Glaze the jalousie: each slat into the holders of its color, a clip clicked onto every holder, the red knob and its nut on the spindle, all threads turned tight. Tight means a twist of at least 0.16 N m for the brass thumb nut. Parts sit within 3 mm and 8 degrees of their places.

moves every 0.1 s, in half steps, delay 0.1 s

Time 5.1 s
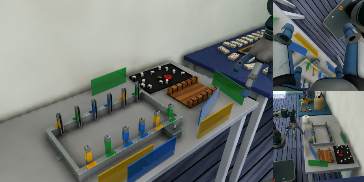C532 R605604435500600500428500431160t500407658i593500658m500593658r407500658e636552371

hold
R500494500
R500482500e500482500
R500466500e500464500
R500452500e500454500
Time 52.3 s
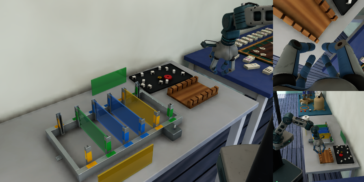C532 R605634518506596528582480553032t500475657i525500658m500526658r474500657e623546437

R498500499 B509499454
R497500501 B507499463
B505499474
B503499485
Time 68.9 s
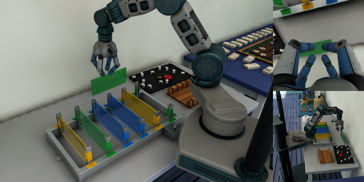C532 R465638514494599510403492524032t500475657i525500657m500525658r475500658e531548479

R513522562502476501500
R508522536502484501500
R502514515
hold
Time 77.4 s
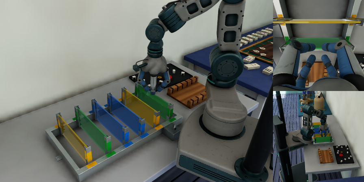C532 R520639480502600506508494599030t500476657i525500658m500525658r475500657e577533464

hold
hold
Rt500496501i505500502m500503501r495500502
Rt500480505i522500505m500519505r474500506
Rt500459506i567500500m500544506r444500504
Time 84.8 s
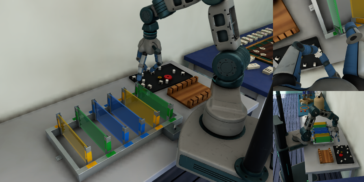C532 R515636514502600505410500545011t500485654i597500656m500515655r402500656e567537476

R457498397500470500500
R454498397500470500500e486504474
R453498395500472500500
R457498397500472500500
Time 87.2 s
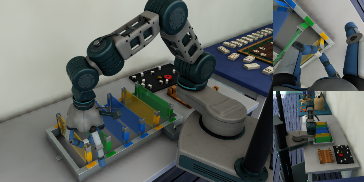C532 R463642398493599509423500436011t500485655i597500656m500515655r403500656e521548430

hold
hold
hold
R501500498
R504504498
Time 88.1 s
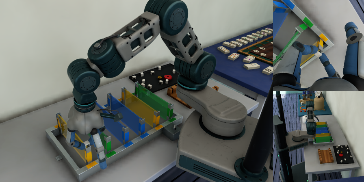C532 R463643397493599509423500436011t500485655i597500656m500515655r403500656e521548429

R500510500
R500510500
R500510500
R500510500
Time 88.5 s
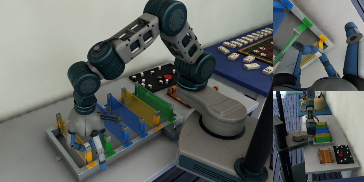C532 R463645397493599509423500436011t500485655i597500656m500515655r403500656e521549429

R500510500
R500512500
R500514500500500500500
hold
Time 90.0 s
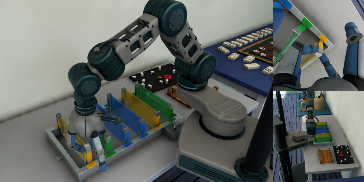C532 R463646397493599509422500437014t500483655i597500656m500516655r403500656e521549429

R501458503
R505458510500502500500i503500498m500502500r497500498
R509468523500506500500t500499501i514500492m500502501r485500492
R522476547498512499500t500498502i518500489m500503502r482500489
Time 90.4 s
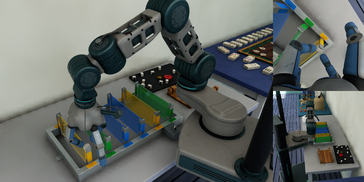C532 R464639398493599509422500437021t500479655i598500656m500519655r403500655e523546431

R535480572498518499500t500498502i516500490m500503502r484500491
R543488589498520499500t500498501i511500492m500503501r486500490
R546496595498520499500i508500494r490500492
R547500598498522499500i507500495r493500494
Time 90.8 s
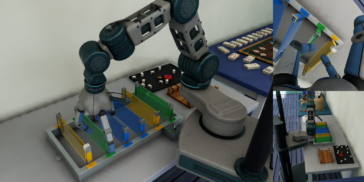C532 R470635412494599508415499447026t500477657i616500645m500522657r383500644e531542440

R548500599499522497500i505500496
R547502601498522496500i504500497
R547502601497522498500
R547502601498522499500
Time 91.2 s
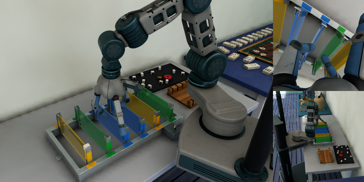C532 R481635433496600507408499461028t500477657i623500639m500524657r377500639e543538452

R547500601498522499500
R547502601499522497500
R547502601499522497500
R547502601498522499500
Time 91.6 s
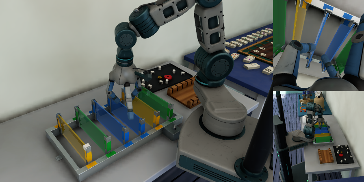C532 R491636454498600506403499476028t500477657i624500638m500524657r376500639e555535460

R547500601498522499500
R548500599500522500500
R548502599500522500500
R547502601498522499500
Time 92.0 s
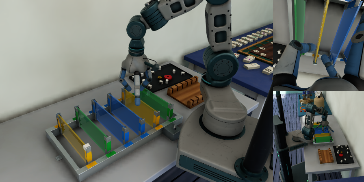C532 R502636476499600505400499492028t500477657i624500638m500524657r376500639e565534465

R547502601498522499500e526508523
R547504601500522500500
R548508599500522500500
R546514600498522499500
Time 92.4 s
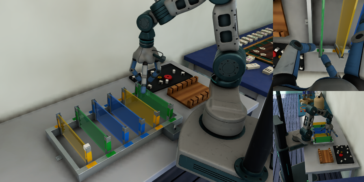C532 R513637497500600503400500509028t500477657i624500638m500524657r376500639e570536470

R546520600498522499500
R548526597500522500500
R544534594499522502500
R540546589499522502500
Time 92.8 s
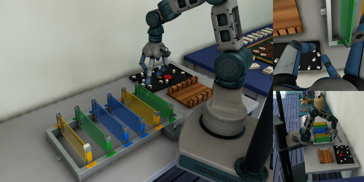C532 R523641518501600501403500525028t500477657i624500638m500524657r376500639e570538478

R541558585500522500500
R538564578500520500500
R532562570502520501500e496542554
R521552549502516501500
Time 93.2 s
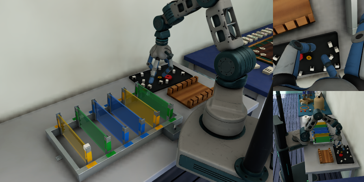C532 R532652536500600500408501540028t500477657i624500638m500524657r376500639e568545491

R514536526502510501500
R504518509
hold
R498500499500500500500
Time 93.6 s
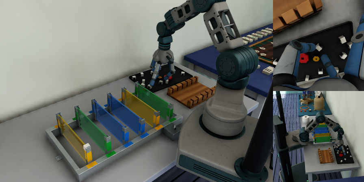C532 R535661543500600500412500547028t500477657i624500638m500524657r376500639e568550497

R498500499
R498502499
R499508497
R498514496500498500500
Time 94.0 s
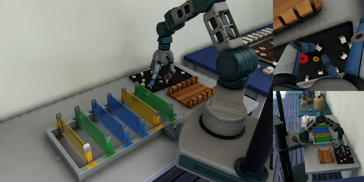C532 R535661543500600500412500547028t500477657i624500638m500524657r376500639e568550497

R497520498
R498524499t500505500m500495500
R500522500t500502499m500496499
R500518500t500512494i498500502m500482491r502500502
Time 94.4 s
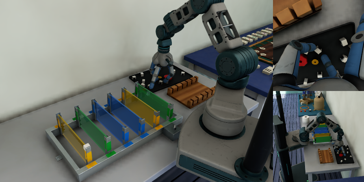C532 R535665543500600500411500546026t500477657i624500638m500523657r376500639e567552499

Rt500504501i500500499m500496501r499500499
Rt500498502m500503502r499500499
Rt500506497i499500501m500488494r501500500
Rt500518487i496500504m500470479r504500504
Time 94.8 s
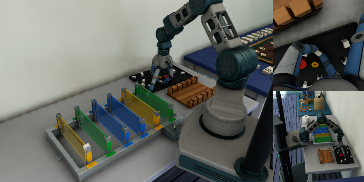C532 R535667543500600500411500546017t500482657i624500639m500518657r376500638e566553500

R500486500t500529480i493500506m500458467r507500506
R497468498500498500500t500527483i493500506m500461470r507500505
R489450488500492500500i493500506r507500505
R477438476498488499500i493500505m500461469r507500505
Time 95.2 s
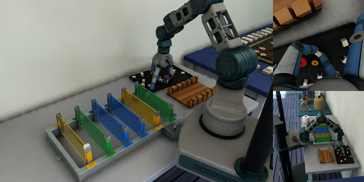C532 R535664543500600500411500546011t500484654i618500644m500515655r382500644e567551498

R461430461498482499500i494500504r507500505
R448428448497478501500i495500503r507500505
R441432439497478501500i493500504r507500505
R437438434497478501500i493500504r507500504
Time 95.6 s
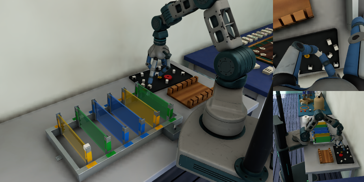C532 R527650535500600499406500534011t500485655i610500649m500515655r390500649e567544490

R432448431497476501500i493500504r507500504
R429460429496476500500i493500504
R426474427496478500500i494500503r505500502
R425486424497478501500e468504480
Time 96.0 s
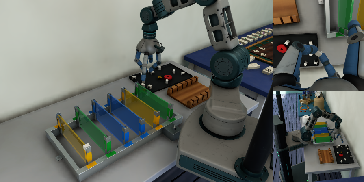C532 R513638521500600497402500518011t500485655i603500653m500515655r398500654e563540482

R424492421497476501500
R424494421497476501500i498500501m500460468r502500501
R422496422497478501500
R422498422497478501500
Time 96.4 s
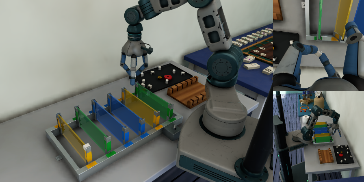C532 R496636504500600496400500501011t500485655i598500655m500515655r402500655e555541478

R423496423497476501500
R423498423498476499500
R423498420498478499500
R422498422497478501500
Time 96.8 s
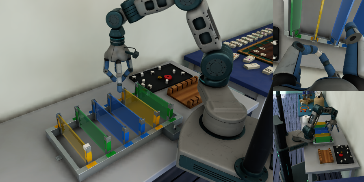C532 R480635488502600494401501484011t500484655i597500656m500514655r403500656e543542474

R423500423497478501500
R423500423497476501500e432526476
R423500420497476501500
R424500421497478501500
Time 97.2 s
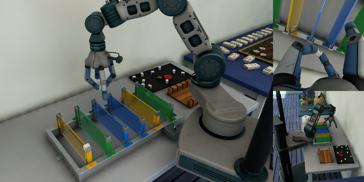C532 R463635471503600493405501467011t500484655i597500656m500514655r403500656e529546469

R422500422497478501500
R422500422498478499500
R425504424498478499500
R428508426497478501500
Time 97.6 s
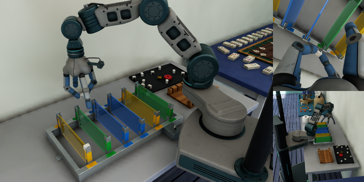C532 R446635455505600492412501452011t500484655i597500656m500514655r403500656e512552461

R432514431497478501500
R440522441498482499500
R459526460500486500500
R481526481499492502500
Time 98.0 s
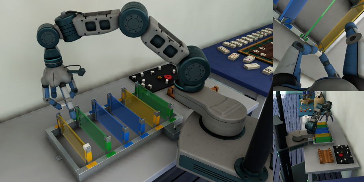C532 R432638440508599491421501439011t500484655i597500656m500514655r403500656e497560453

R496514495499496502500
hold
R500502500
Rt500525484m500460467
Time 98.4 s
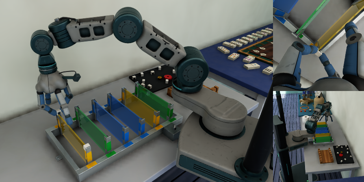C532 R429642438508599491423501436011t500484655i597500656m500514655r403500656e494563451

hold
R500502500
R500506500499502502500
R501508503
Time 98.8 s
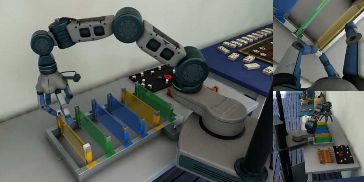C532 R429642438508599491423500436011t500484655i597500656m500514655r403500656e494563451

R501510503
R500512500e498512503
R500514500
R500512500
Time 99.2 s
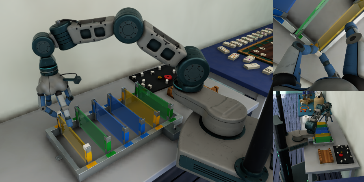C532 R429644438507599491423500437011t500484655i597500656m500514655r403500656e494564452

R500510500
R499512502
R499514502
R499514502
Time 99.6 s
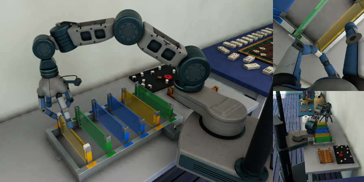C532 R429646438507599491423499436011t500484655i597500656m500514655r403500656e494565452

R497502501500500500500
R499502502
hold
hold
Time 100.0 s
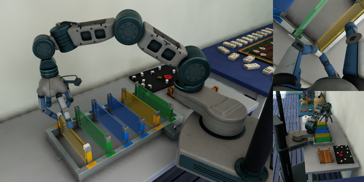C532 R429646438506599491423499436011t500484655i597500656m500514655r403500656e494565452

hold
hold
R500500500
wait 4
R499502502501500498500t500514492m500475484
R499504502t500501500m500498499
R499502502501502498500t500498500m500502500
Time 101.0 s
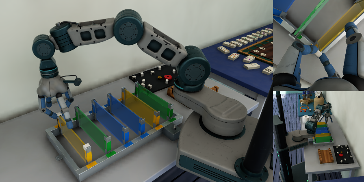C532 R429646438507599491423500436012t500484655i597500656m500514655r403500656e494565452

R501498503t500497500m500504500
R501480503t500496500m500504500
R501458503t500497500
R507456507500504500500t500499500
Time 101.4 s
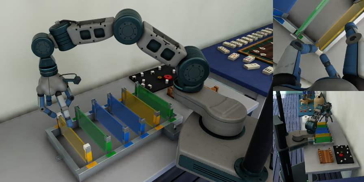C532 R429643438508599492422501437020t500480655i597500656m500519656r403500656e494564452

R519468519500512500500t500500501i513500493m500502501r487500493
R540478542502520501500t500499501i515500491m500503501r482500490
R561480565502528501500t500498501i515500491r480500487
R576486579502534501500t500498501i514500490m500503501r486500490
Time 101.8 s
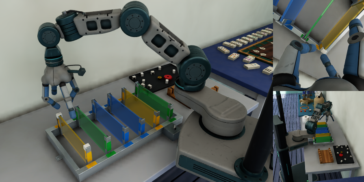C532 R435636444506599492416501446024t500479656i609500650m500521656r390500649e500558454

R578496583502536501500t500498501i512500491r492500493
R580500584503536499500i509500492r494500495
R580500584503536499500r496500496
R580500584503538499500i503500497r497500497
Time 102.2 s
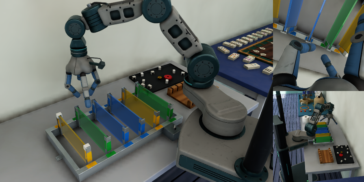C532 R452635462503600492405500470028t500476657i622500640m500523657r378500640e517550463

R580500584503538499500e575480535
R580500584503536499500e574484533
R580500584503536499500
R578500583501536498500
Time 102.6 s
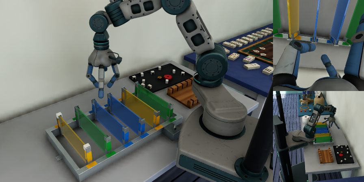C532 R469635480500600494400500497028t500476657i624500638m500524657r376500638e533545471

R580500584501536498500
R580502584503538499500
R580502584503538499500
R578504583503536499500
